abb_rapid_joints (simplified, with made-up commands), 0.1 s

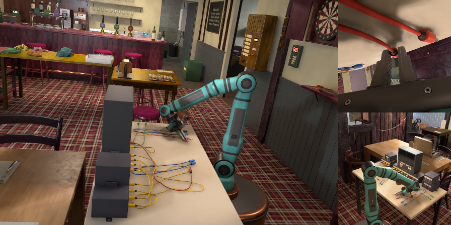R joints 29 -7 133 27 102 -153, 366 -56 23, -38 71 -59, -88 -47 1, 12. Camera 1056 1527 767, -32 -89 -32, -95 30 12
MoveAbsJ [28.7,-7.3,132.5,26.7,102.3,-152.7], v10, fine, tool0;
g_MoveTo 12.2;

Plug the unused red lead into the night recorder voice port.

MoveAbsJ [29.2,-10.7,129.7,30.4,101.5,-145.0], v150, fine, tool0;
g_MoveTo 0.2;
